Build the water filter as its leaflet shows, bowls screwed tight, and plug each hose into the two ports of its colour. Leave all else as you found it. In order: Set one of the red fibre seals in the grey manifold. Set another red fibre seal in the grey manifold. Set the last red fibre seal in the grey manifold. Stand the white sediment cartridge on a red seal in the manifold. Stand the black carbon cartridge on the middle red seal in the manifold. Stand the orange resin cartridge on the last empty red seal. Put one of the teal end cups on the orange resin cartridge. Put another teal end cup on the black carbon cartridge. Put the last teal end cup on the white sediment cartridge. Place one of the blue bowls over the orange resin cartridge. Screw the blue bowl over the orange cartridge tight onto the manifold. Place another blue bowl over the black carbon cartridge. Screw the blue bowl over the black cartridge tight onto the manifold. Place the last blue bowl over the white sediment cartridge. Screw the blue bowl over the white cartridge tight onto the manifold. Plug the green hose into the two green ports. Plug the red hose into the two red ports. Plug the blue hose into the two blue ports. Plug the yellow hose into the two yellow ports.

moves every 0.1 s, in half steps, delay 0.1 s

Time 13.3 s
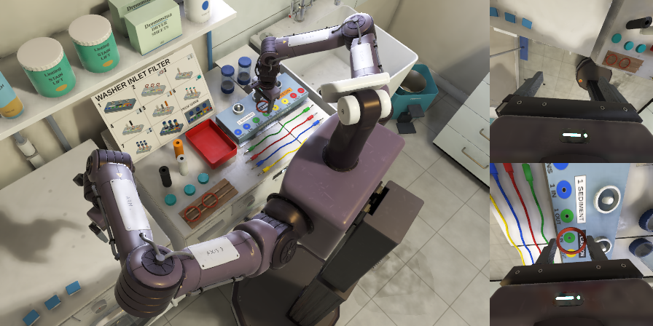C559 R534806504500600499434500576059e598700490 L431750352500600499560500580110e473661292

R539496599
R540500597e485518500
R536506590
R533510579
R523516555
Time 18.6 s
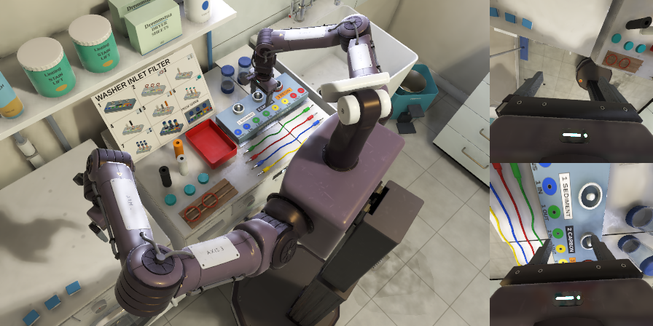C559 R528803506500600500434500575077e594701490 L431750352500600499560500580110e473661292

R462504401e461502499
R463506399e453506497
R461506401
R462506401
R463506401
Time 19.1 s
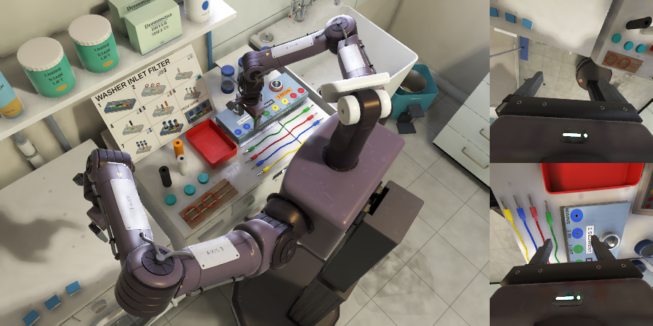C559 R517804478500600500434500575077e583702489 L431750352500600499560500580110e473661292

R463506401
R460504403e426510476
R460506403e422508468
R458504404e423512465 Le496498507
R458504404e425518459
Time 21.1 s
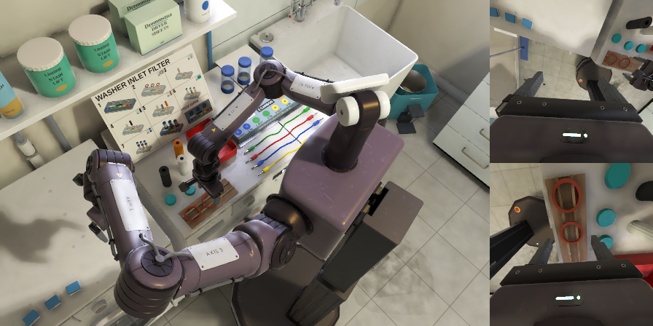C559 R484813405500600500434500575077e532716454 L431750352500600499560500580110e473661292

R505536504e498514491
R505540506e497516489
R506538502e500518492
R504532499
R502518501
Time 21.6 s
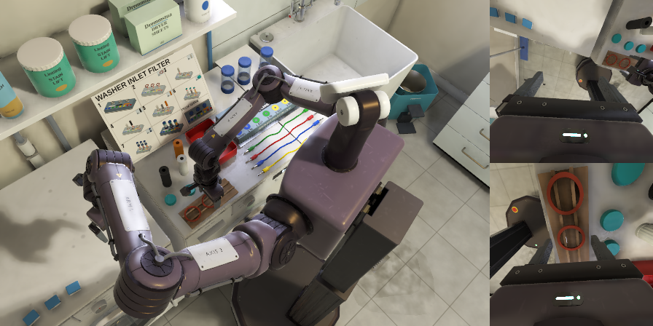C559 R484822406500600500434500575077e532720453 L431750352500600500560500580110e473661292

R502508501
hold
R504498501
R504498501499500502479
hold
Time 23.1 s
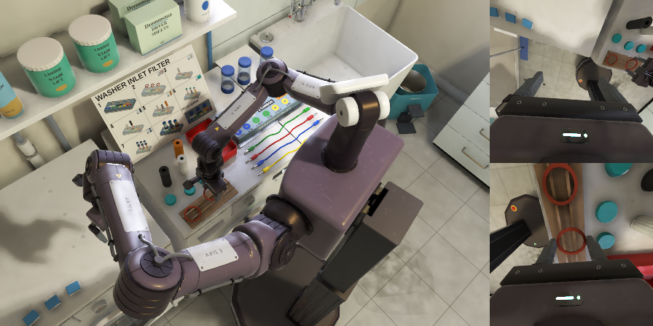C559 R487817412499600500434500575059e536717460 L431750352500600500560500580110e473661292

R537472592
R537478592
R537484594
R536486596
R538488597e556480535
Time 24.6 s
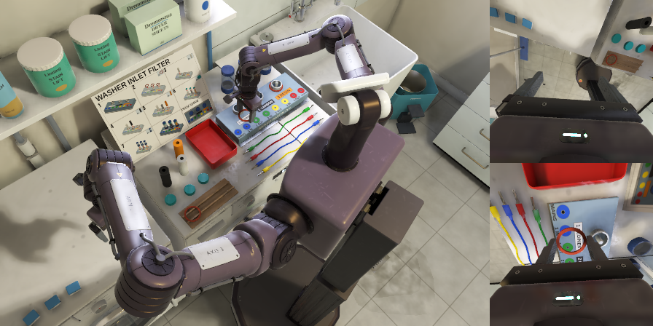C559 R516805491500600500435500576059e582701489 L431750352500600500560500580110e473661292

R537498594
R536502590
R534508583
R525514564
R514522536
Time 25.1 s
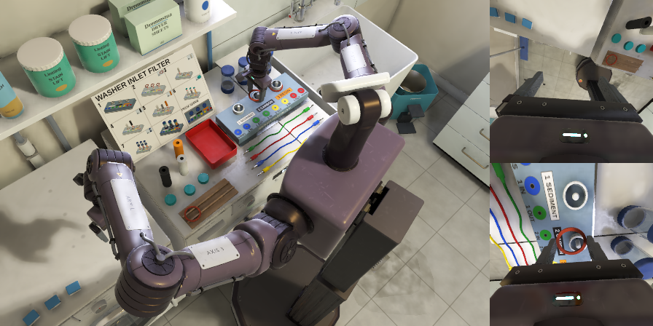C559 R526805517500600500435500576059e587702489 L431750352500600499560500580110e473661292

R506520514
hold
R502500499
hold
hold
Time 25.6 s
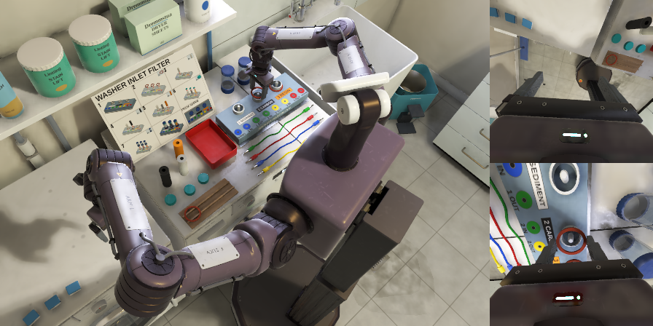C559 R528809522500600500435500576059e585704489 L431750352500600499560500580110e473661292

hold
R503508497500500500490
R504520495
R503522497
R501520498499500502500e484506497
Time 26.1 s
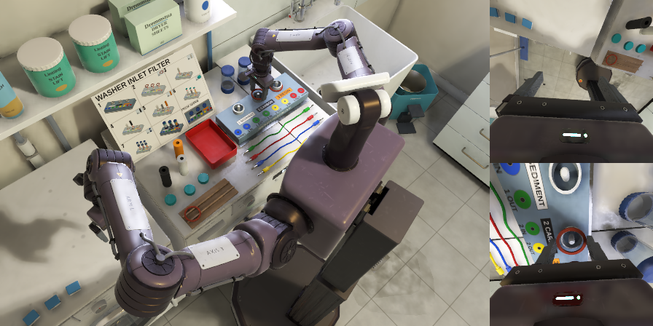C559 R528812522500600500435500576059e585705489 L431750352500600499560500580110e473661292

R501518498
R501518498
R503532497
R503540497
R504530499
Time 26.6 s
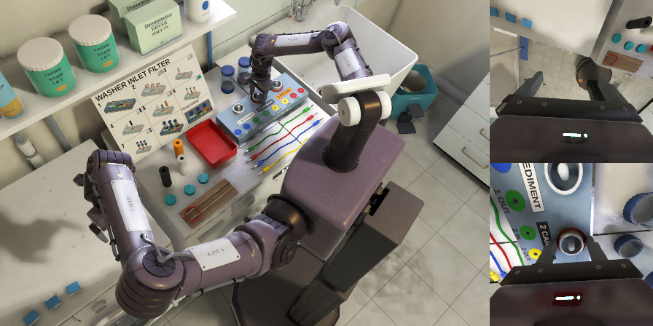C559 R528818522499600500435499576058e583708489 L431750352500600500560500580110e473661292

R504524499500498500500
R504514499
R504506499
R504504499
hold
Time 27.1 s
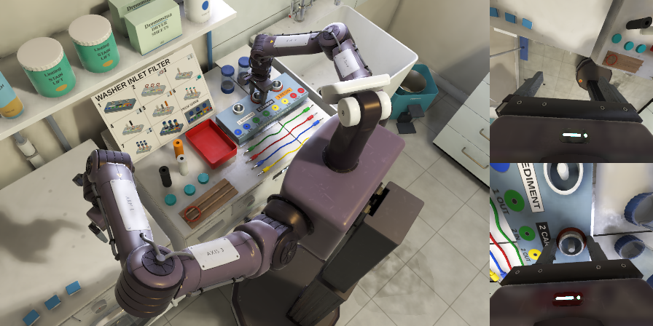C559 R528818522500600500434500576058e582708488 L431750352500600499560500580110e473661293

hold
hold
R502504499500500500518
hold
hold
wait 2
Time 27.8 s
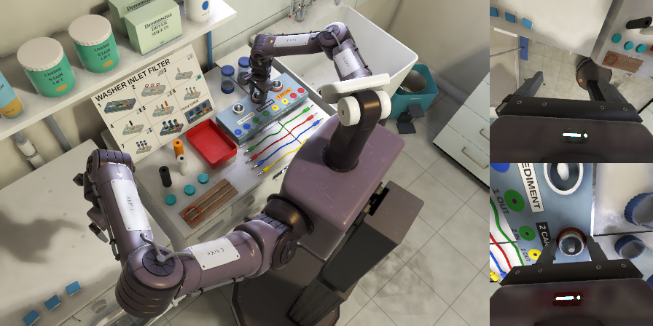C559 R528818522500600500434500576060e582708489 L431750352500600500560500580110e473661292

hold
R508500494
R507476492
R501448490
R481432467499500502500
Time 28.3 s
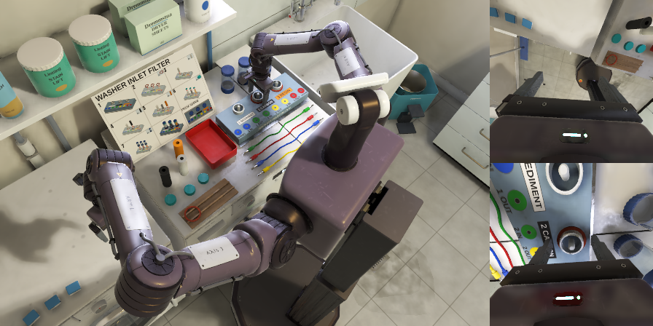C559 R527815522500600500434500575076e583707489 L431750352500600499560500580110e473662292

R463436441
R450456421499500502500
R446480409e475490499
R448494401497500503500e468496495
R452498400e468502497
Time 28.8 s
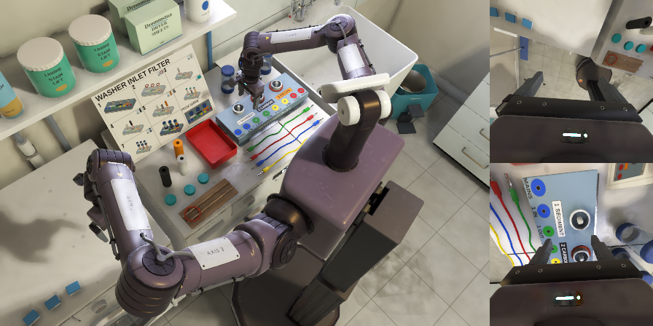C559 R516803503498600499434499575076e583701489 L431750352500600499560500580110e473661292

R459502398495500503500e464506494
R462502397495500503500
R462502395496500505500
R464504396496500505500
R464504397
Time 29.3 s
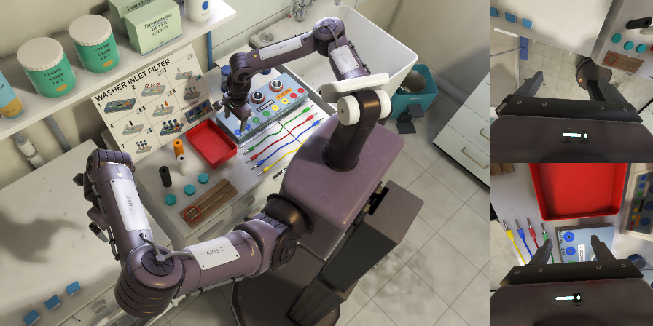C559 R504804475495600496435500576076e575703487 L431750352500600499560500580110e473661292

R464504396497500503500
R462502395496500505500e446508478
R462502397494500505500
R461504399
R463504399497498503500
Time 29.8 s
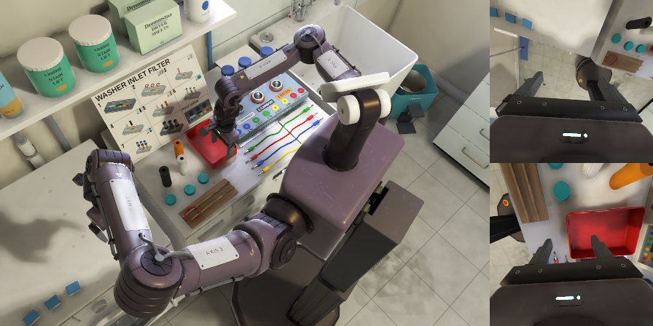C559 R492805446492599493435500576076e561706482 L431750352500600500560500580110e473661292

R461502401496500505500
R461504399496500505500e437518452
R461504399e435510445
R461504401497500503500
R461502399497500503500
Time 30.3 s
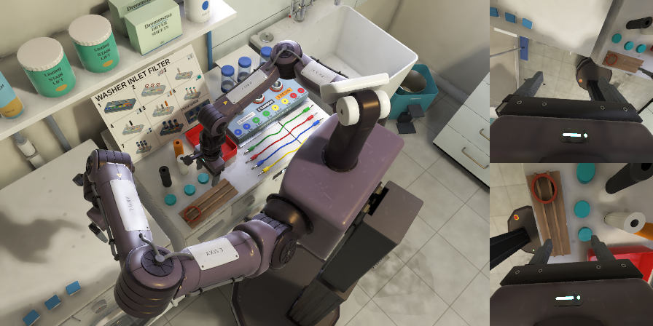C559 R480806418489599490434500575076e544711470 L431750352500600499560500580110e473661292

R462504401497500503500
R467508409
R471514423
R480520448
R493524475e486510469
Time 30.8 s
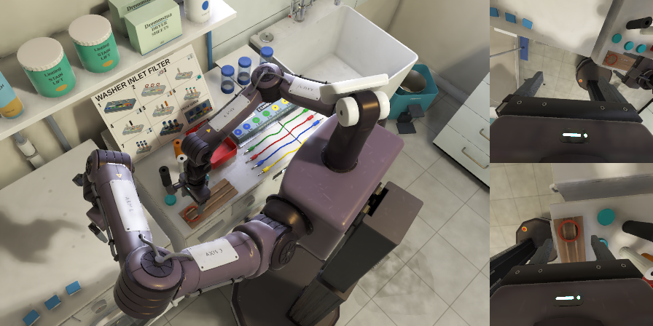C559 R470809393487599489434500575076e530716451 L431750352500600500560500580110e473661292

R500516492
hold
hold
hold
R502498501
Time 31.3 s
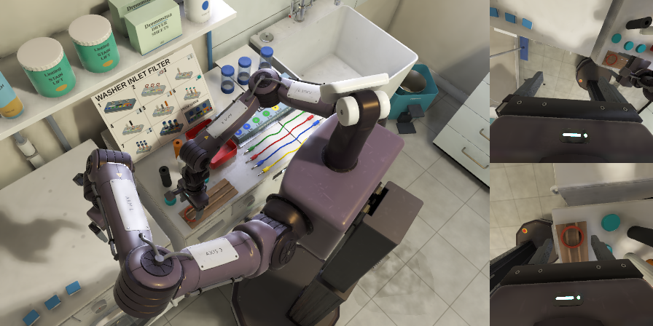C559 R469812391487598489434500575076e528718447 L431750352500600499560500580110e473661292

hold
R503498503
hold
hold
hold
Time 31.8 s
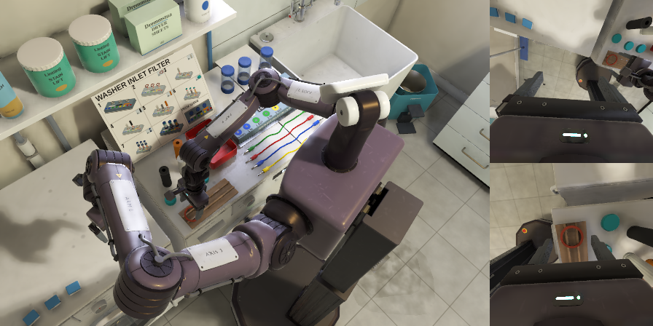C559 R469812391487598489434500575076e528718448 L431750352500600500560500580110e473661292

hold
R504516501
R504534501
R504540501
R501538498
R502534499
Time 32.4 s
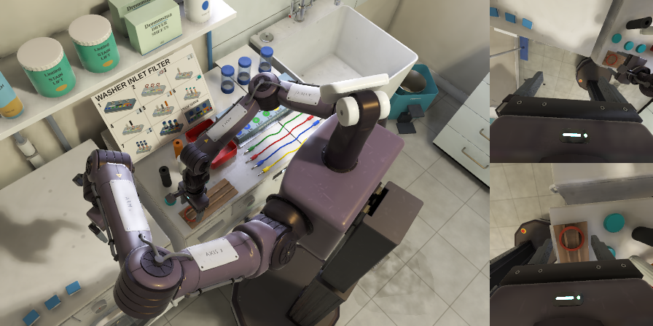C559 R469818392487598489434500575076e528721446 L431750352500600500560500580110e473661292

R502526499
R502512501
R502502501
hold
R504498501499500502480
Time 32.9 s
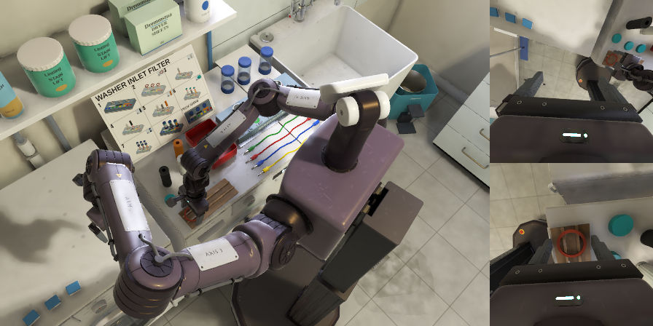C559 R469824391487598489434500575076e528724444 L431750352500600500560500580110e473661292

hold
R502498501500500500500
hold
hold
hold
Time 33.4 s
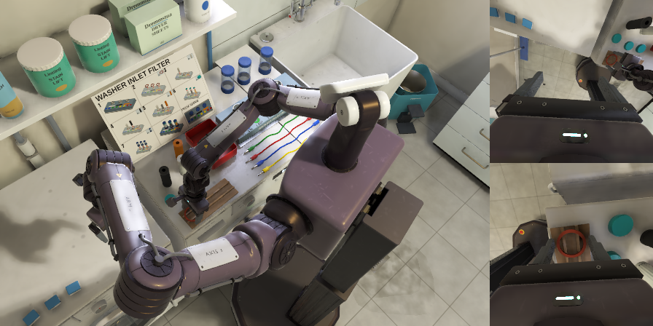C559 R469824391487598488434500575060e528724444 L431750352500600500560500580110e473661292

R504496501
R505480506
R508462515500500500497
R518458545500500500497e514470544
R528462575e527468564
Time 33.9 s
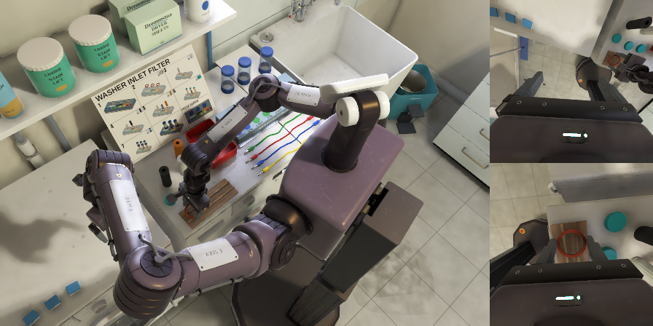C559 R470819394487598488434500575059e529722447 L431750352500600500560500580110e473661292

R533470593e539472572
R536474598e546476570
R535478600e550474565
R535482600
R535482600
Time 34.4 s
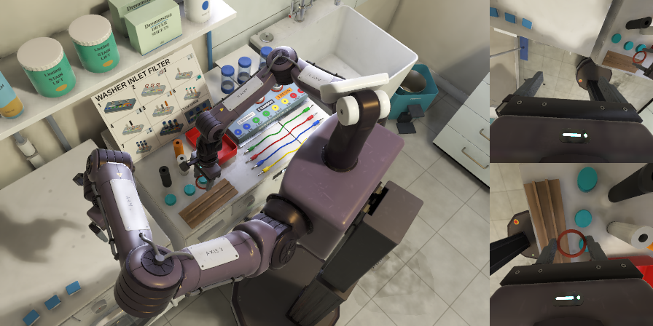C559 R478812420486598488434500575059e541714467 L431750352500600499560500580110e473661292

R537484601
R536486603
R536488603
R534486602e555476531
R535486600
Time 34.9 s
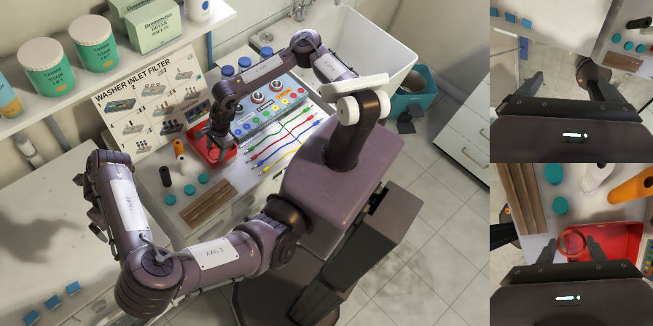C559 R488808448487598488434500575059e559709481 L431750352500600500560500580110e473661292

R537486601
R537488601
R536490603
R536492603e533488510
R536494603e524490509
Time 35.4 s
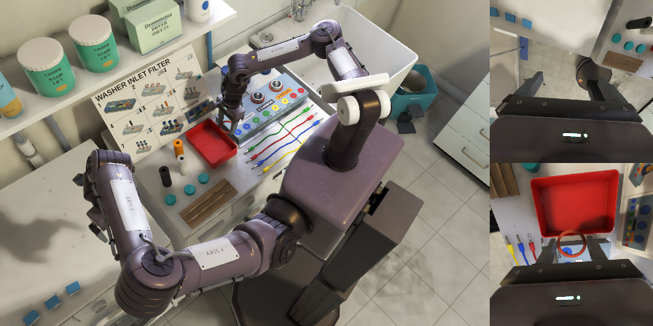C559 R498805477487598488434500575059e574705487 L431750352500600500560500580110e473661292

R535496600e518492503
R533502593
R527508583
R521518556
R512524529
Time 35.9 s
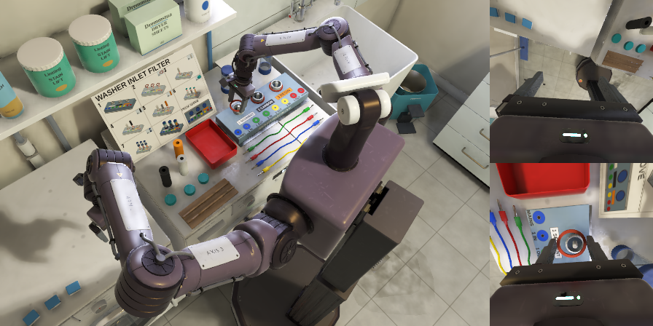C559 R506806502487598488434500575059e579703488 L431750352500600499560500580110e473661292

R505516510
hold
hold
hold
hold
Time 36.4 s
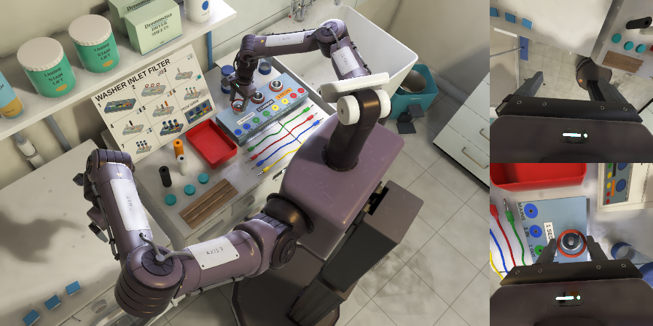C559 R507809504487598488434500575059e579705488 L431750352500600499560500580110e473661292

hold
hold
R501498496
hold
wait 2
R504510499500500500490
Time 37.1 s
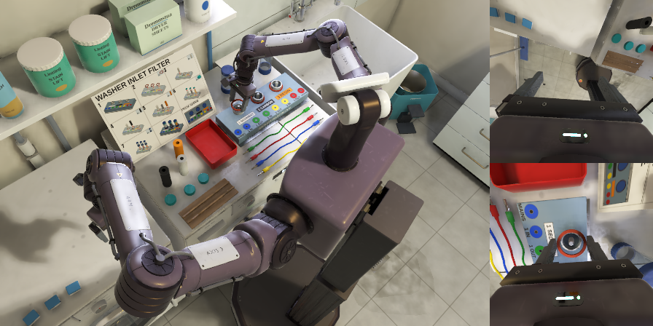C559 R507809504487598488434500575059e579705488 L431750352500600499560500580110e473661292

R505520497
R505522497
R502520499
R502520499
R502520499
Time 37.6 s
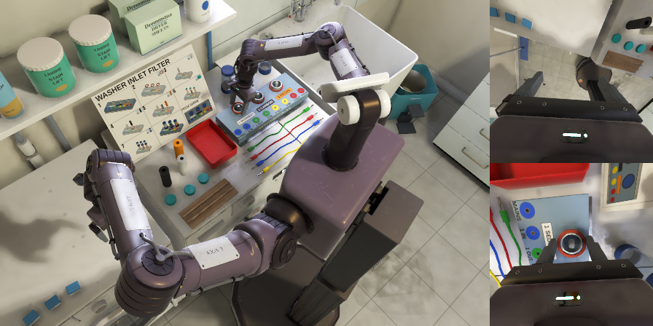C559 R507814504487598488434500575058e578708488 L431750352500600499560500580110e473661292

R502536499
R502548499
R505540497
R501502502500500500500
hold
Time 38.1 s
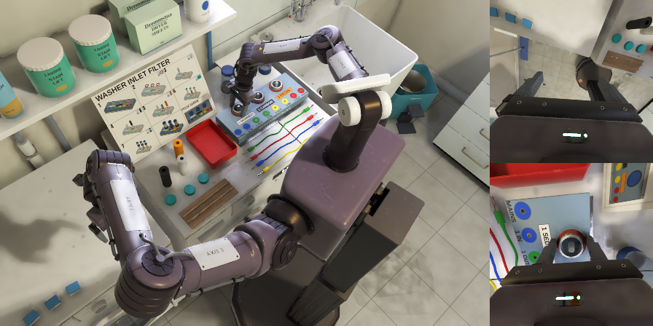C559 R507817504487598488434500575058e576710487 L431750352500600500560500580110e473661292

hold
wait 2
R501500502
R502500501
R502498501500500500518
hold
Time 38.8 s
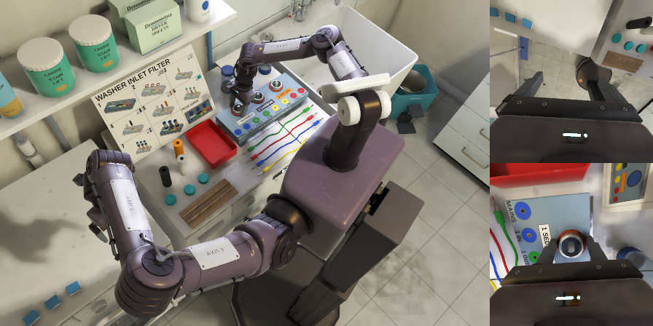C559 R507817504487598488434500575058e576710487 L431750352500600499560500580110e473661292

hold
hold
hold
hold
R502494499
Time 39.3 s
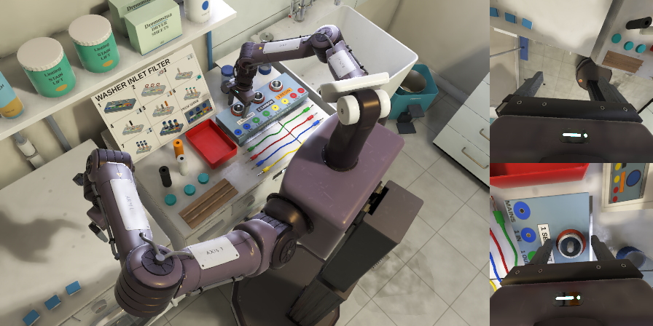C559 R507817504487598488434500575076e576710487 L431750352500600499560500580110e473661292

R504474499
R503448497
R494430479499496502500
R481424459500492500475
R466438438500488500500
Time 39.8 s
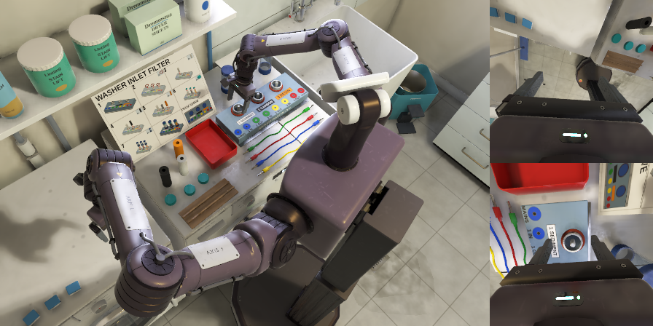C559 R506806501486598488433500574076e579705488 L431750352500600499560500580110e473661292

R452460421500484500500e461480492
R445476417500480500500e444486484
R441484418500478500500
R441490416500478500500
R443492416500478500500
